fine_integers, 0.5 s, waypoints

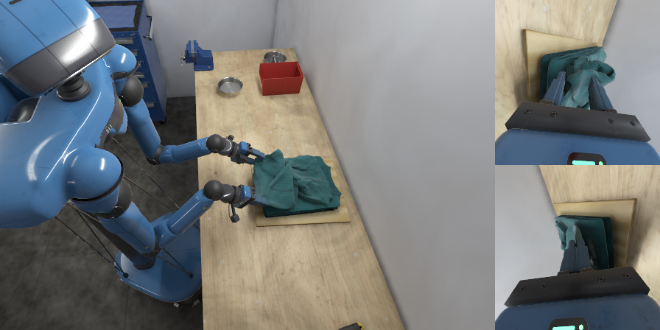R 536 -117 1010, 83 -1 -56, -56 6 -83, 4. L 559 111 989, 83 -5 -55, 55 1 83, 45. Base. Camera 373 -624 1991, 11 57 -81, 99 -14 3
53576,-11664,101046,-15752,16794,-8511,400,55874,11133,98904,16265,15987,8257,4516,0,0,0

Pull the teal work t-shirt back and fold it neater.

51174,-11524,101844,-15740,16789,-8523,0,52659,11278,100263,16111,15843,8397,4915,8,0,0
